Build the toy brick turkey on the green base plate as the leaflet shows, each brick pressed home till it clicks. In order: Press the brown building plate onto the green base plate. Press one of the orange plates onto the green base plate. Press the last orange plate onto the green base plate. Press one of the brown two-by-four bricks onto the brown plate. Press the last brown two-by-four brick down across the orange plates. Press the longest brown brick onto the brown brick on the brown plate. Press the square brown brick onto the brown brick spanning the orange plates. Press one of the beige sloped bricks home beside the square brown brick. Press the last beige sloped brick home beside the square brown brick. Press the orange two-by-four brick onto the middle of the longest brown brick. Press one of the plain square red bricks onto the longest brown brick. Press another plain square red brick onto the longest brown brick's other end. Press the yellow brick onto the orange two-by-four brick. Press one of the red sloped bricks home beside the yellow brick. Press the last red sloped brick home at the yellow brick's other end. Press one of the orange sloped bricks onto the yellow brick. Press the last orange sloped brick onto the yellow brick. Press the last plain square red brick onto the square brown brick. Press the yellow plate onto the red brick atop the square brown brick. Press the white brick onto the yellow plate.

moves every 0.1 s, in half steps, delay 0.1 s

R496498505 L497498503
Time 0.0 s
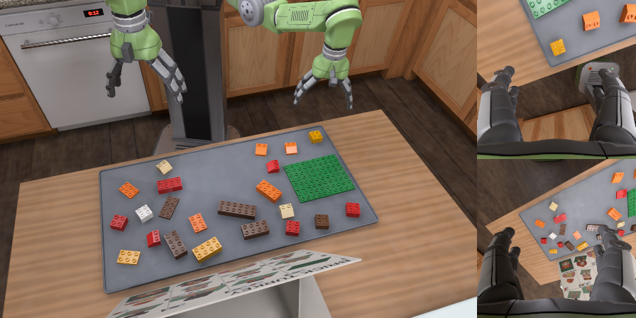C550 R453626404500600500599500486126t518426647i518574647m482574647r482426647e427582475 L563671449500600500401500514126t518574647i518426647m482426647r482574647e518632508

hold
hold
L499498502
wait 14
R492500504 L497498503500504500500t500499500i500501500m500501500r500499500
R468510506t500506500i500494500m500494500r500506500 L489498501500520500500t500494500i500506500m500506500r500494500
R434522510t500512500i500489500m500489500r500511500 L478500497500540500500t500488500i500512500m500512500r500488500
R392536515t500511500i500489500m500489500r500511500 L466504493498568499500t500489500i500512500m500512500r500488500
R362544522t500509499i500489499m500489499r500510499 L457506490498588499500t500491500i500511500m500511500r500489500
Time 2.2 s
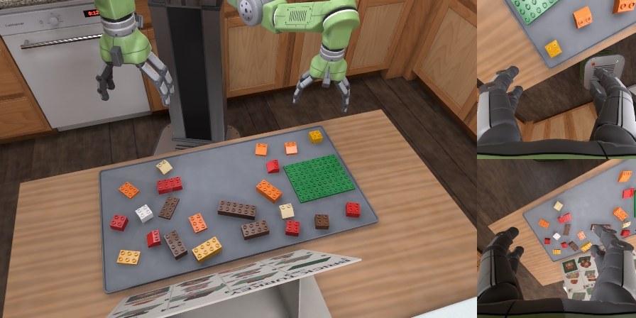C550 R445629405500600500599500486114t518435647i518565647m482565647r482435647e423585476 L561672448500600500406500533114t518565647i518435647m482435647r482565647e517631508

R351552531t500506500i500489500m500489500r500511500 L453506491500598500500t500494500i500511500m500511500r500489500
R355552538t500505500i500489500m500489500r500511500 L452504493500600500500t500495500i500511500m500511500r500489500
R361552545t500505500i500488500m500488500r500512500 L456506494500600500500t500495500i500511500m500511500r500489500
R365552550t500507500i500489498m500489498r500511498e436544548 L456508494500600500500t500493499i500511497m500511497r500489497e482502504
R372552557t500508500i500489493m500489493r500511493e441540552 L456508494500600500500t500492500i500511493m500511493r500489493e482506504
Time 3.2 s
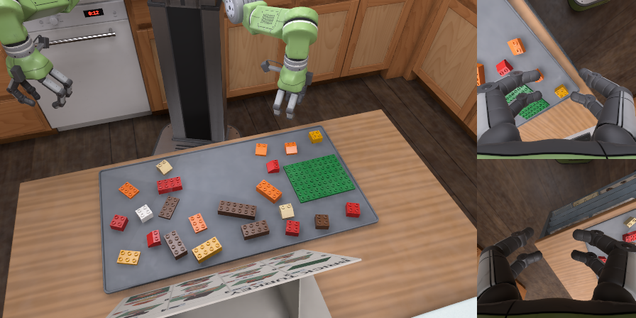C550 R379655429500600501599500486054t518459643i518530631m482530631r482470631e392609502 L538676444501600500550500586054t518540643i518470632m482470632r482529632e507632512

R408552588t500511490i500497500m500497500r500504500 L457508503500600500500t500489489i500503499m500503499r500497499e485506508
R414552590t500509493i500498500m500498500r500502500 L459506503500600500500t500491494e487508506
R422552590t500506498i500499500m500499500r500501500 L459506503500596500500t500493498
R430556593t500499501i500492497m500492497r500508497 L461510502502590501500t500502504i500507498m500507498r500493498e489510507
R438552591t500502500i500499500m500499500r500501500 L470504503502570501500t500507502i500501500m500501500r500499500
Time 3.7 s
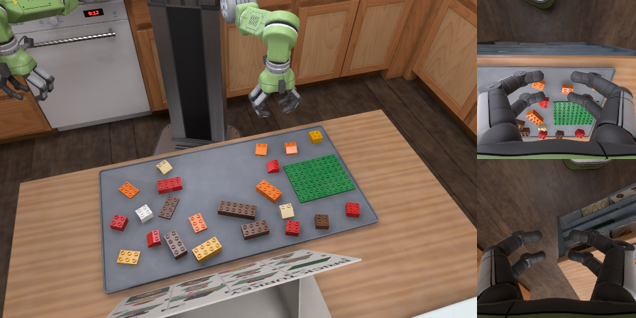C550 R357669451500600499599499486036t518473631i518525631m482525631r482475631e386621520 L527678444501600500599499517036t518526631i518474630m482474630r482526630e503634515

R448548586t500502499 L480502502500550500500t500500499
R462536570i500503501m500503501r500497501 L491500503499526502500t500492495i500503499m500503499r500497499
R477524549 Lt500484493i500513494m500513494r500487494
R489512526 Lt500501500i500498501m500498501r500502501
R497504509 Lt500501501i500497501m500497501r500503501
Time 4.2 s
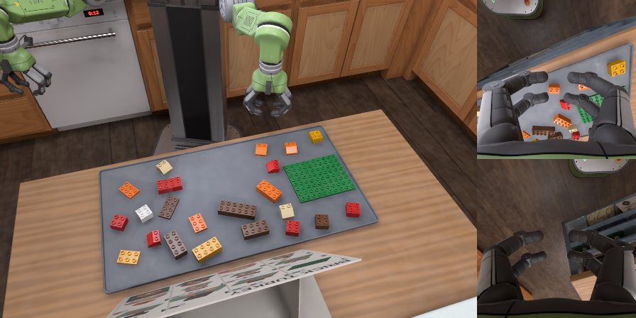C550 R347678469500600500599500486034t518475631i518525630m482525630r482476630e387629533 L523678444500600500599500486020t518520628i518483627m482483627r482517627e502635516

Lt500505502i500491503m500491503r500509503
Li500496501m500496501r500504501
hold
hold
R501498504 L501498504
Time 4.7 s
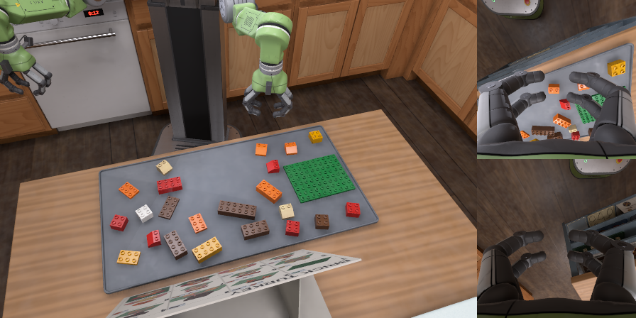C550 R347679469500600500599500486034t518475631i518525630m482525630r482475630e387629533 L523679444500600500599500486033t518525630i518476630m482476630r482524630e502635516

R501498504 L501498504
hold
hold
hold
B506504505
B515510514
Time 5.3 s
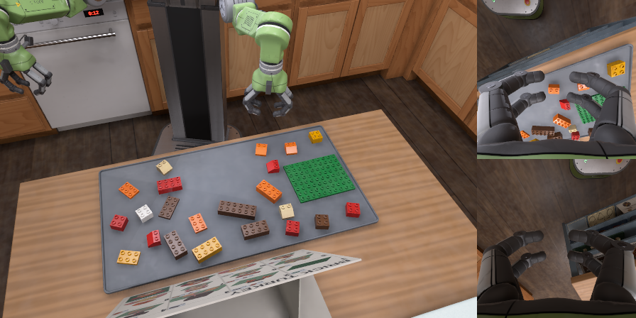C550 R347679469500600500599500486034t518475631i518525630m482525630r482475630e387629533 L523678444500600500599500486033t518525630i518475630m482475630r482524630e502635516

B527517525
B537524534
B545530541
B550534547
R504500500500500500500 B553536550
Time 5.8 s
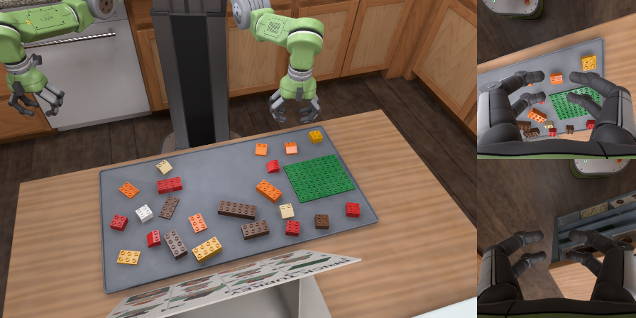C550 R366679441500600500600500497034t518475631i518525630m482525630r482475630e398629512 L545678435500600500600500497033t518525630i518475630m482475630r482524630e514635505

R500498504 B554537551
B552536549
B548533546
B542528539
B534522531
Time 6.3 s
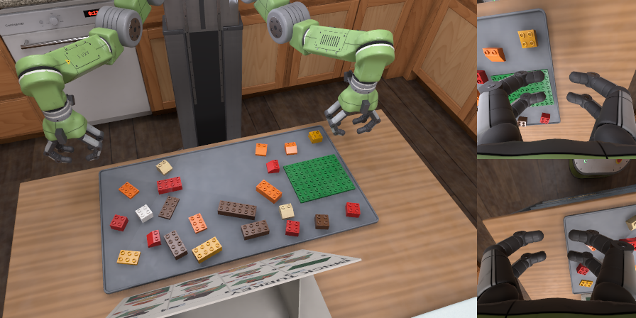C550 R404679400500600500599500514034t518475631i518525630m482525630r482475630e423629476 L581679425500600500599500515033t518525630i518475630m482475630r482524630e538635490

B523515522
B512507512
hold
hold
hold
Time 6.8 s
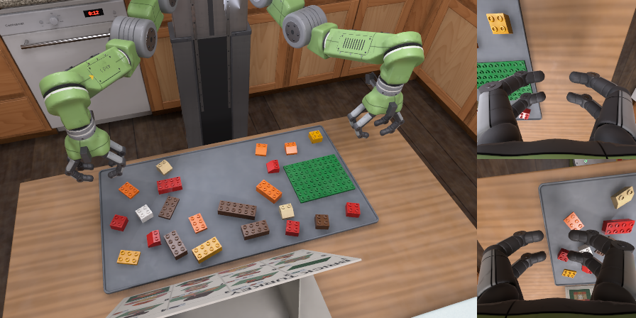C550 R417678389500600500598500520034t518475631i518525630m482525630r482475630e434629463 L593678424500600500598500520033t518525630i518475630m482475630r482524630e548634485

hold
hold
hold
hold
hold
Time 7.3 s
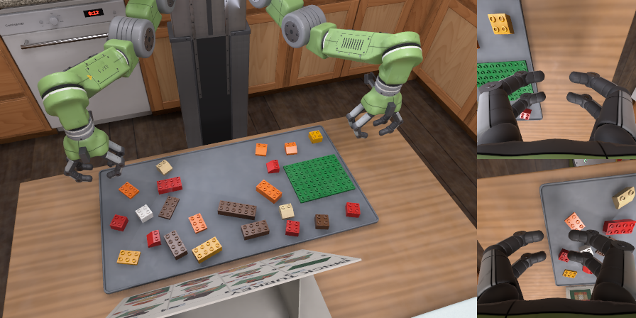C550 R417679389500600500598500520034t518475631i518525630m482525630r482475630e434630463 L592679423500600500598500520033t518525630i518475630m482475630r482524630e549635484

hold
hold
R500498500 L499498502
R500492500e500492497 L500492500e501492498
R502484501e500484500 L500484500e501484498
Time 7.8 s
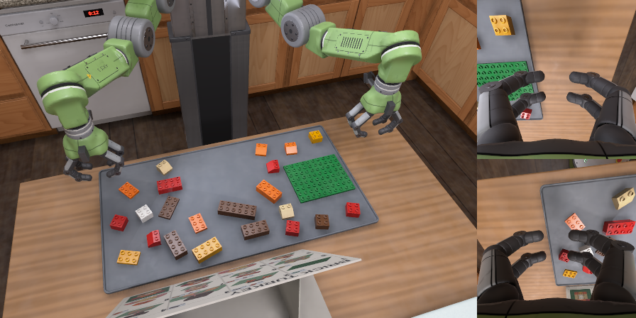C550 R417678389500600500598500520034t518475631i518525630m482525630r482475630e434629463 L592678424500600500598500520033t518525630i518475630m482475630r482524630e548635484

R500482503e500484500 L502482501e501484498
hold
hold
hold
hold
R516512492500490500500 L499500502
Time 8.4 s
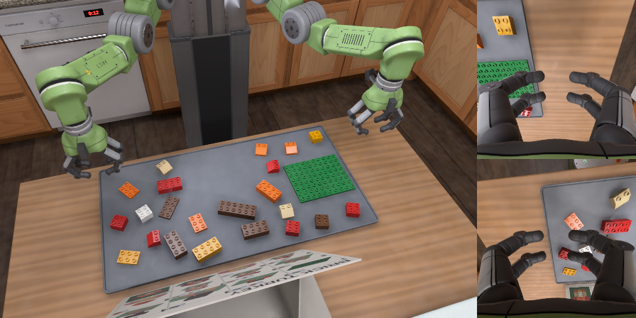C550 R417676389500600500598500520034t518475631i518525630m482525630r482475630e434627463 L592676424500600500598500520033t518525630i518475630m482475630r482524630e549632484

R535526481500478500500
R556542470500466500500
R569552462500458500500
R576556460500454500500
R572552462497456500500
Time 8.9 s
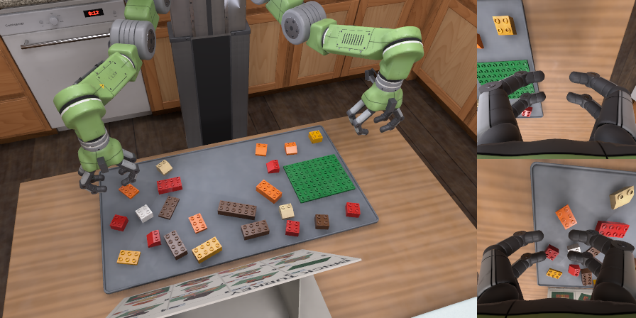C550 R427684383500600501592500540034t518475631i518525630m482525630r482475630e436630459 L592676424500600500598500520033t518525630i518475630m482475630r482524630e548632484

R555540471497466498500
R536526482497478498500
R519512492498488499500
hold
hold
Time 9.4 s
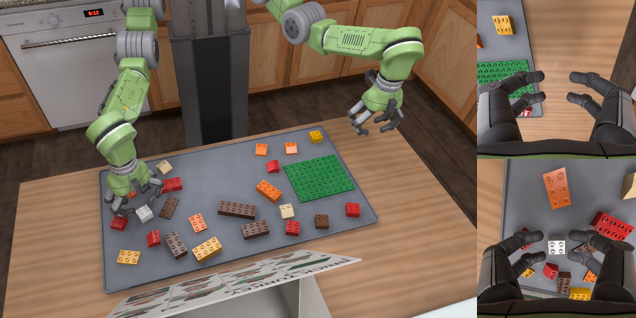C550 R440693376500600501578500562034t518475631i518525630m482525630r482475630e439633453 L592676424500600500598500520033t518525630i518475630m482475630r482524630e548632485

Re500524503
Re500524500 Le501498498
hold
hold
R499512502
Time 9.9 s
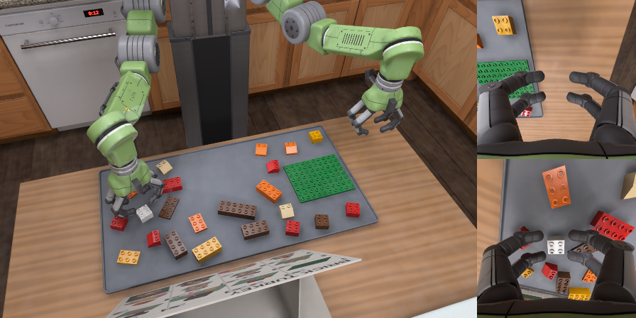C550 R440693376500600500578500563034t518475631i518525630m482525630r482475630e439636453 L592676424500600500598500520033t518525630i518475630m482475630r482524630e548632485

R499526502
R499526502
R497514500
R499504502
hold
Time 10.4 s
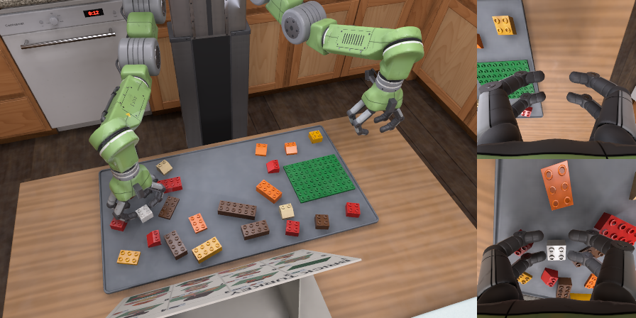C550 R440698376500600501578500563034t518475631i518525630m482525630r482475630e439638453 L592676424500600500598500520033t518525630i518475630m482475630r482524630e548632485

hold
R500500503t500506500i500495500m500495500r500505500
R500502500
Ri500495500m500495500r500505500
Rt500501499i500497499m500497499r500503499
Rt500501498i500496498m500496498r500504498
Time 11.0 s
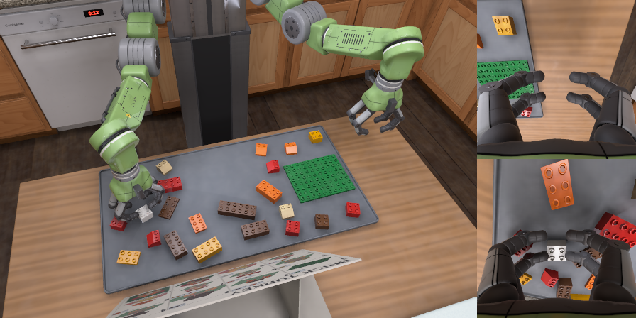C550 R440698376500600500578500563024t518480631i518520630m482521630r482479630e439638453 L592676424500600500598500520033t518525630i518475630m482475630r482524630e548632485

Rt500502499i500496498m500495498r500505498
Rt500502499i500496498m500494497r500506497
Rt500502499i500497499m500493497r500507497
R500492503t500502499i500497499m500492497r500508497
R498482503t500502499i500497499m500491496r500509496
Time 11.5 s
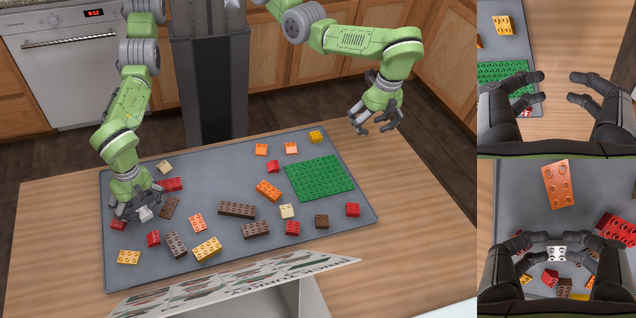C550 R440698376500600500578500563016t518483629i518515628m482521630r482479630e439638453 L592676424500600500598500520033t518525630i518475630m482475630r482524630e548632485

R496466505t500498502i500504503m500498500r500502500
R492458507m500497500
R487474510r500503500
R482500514
R484522511m500497499
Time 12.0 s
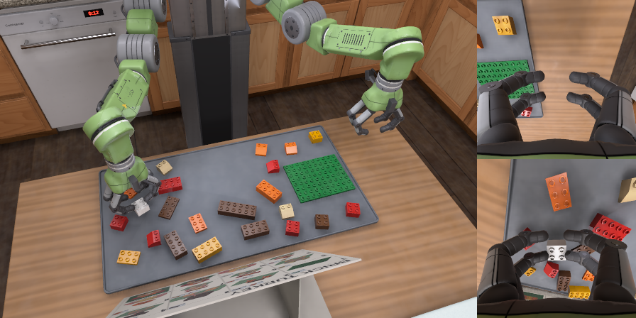C550 R438692378500600500578500563021t518481630i518518631m482520631r482479631e439636454 L592676424500600500598500520033t518525630i518475630m482475630r482524630e548632485

R492530504m500496499r500504499
R499526502
R500516503
R500506503m500495498
Rr500505498
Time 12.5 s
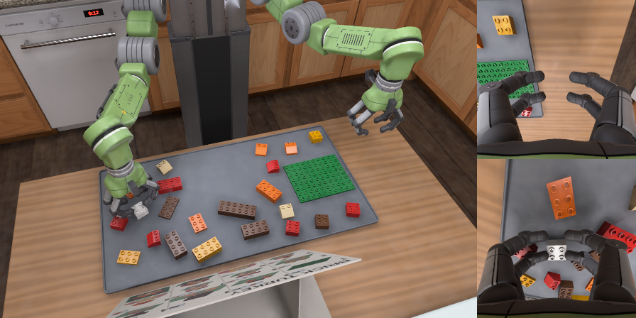C550 R436698378500600501578500563021t518481630i518518631m482520632r482480632e438638455 L592676424500600500598500520033t518525630i518475630m482475630r482524630e548632485

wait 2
Rm500494497r500506497
hold
R500498500
hold
R500500500m500493496r500507496
hold
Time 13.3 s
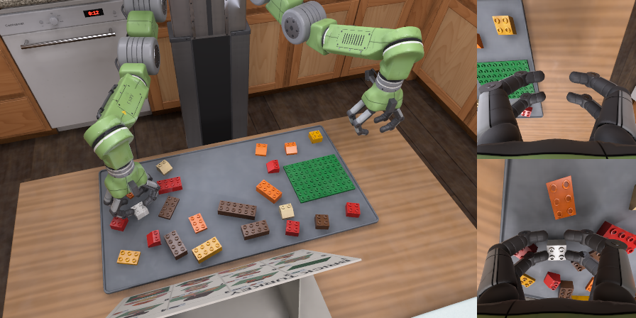C550 R437698378500600500578500563021t518481630i518518631m482520632r482480632e438638455 L592676424500600500598500520033t518525630i518475630m482475630r482524630e548632485

hold
Rm500492496r500508496
Rt500494500i500506500m500499497r500502496
Ri500507500m500500497r500501496
R499500502m500500497r500500497
Rm500501498r500499499
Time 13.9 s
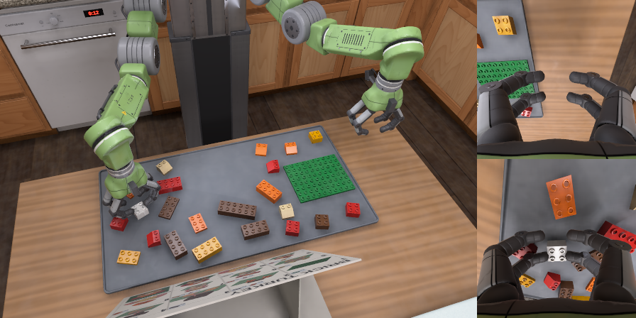C550 R437698378500600500578500563031t518476631i518523631m482521629r482479628e438639455 L592676424500600500598500520033t518525630i518475630m482475630r482524630e548632485

Rm500501499r500498500
Rm500502501r500497501
Rm500503502r500497502
Rm500503502r500497502
Rm500502502
Rm500501501r500499501
